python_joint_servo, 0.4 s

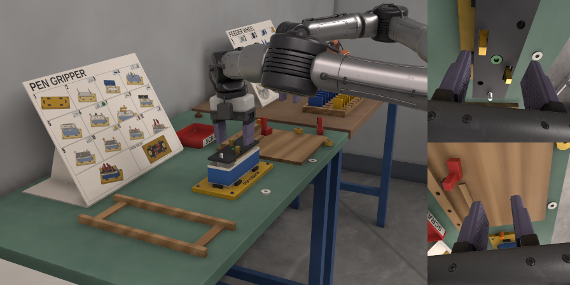R joints 113 76 -113 115 94 -87 -34, 429 -415 139, 0 0 -100, -95 32 0, 30. L joints 98 -7 -107 63 109 -82 137, 546 -116 107, -9 3 -100, -94 32 9, 62. Torso joints 286. Base. Camera 379 1118 518, 16 -93 -32, -99 -17 0
right.servo_j([1.965, 1.329, -1.976, 2.013, 1.646, -1.510, -0.585])
right.gripper.move(0.030)
left.servo_j([1.710, -0.115, -1.859, 1.095, 1.908, -1.430, 2.396])
left.gripper.move(0.062)
torso.move(0.286)
base.move(0.000, 0.000, 0.000)

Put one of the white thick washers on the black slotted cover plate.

right.servo_j([1.967, 1.329, -1.975, 2.013, 1.647, -1.512, -0.585])
left.servo_j([1.772, 0.016, -1.834, 1.379, 1.868, -1.389, 2.195])
left.gripper.move(0.034)
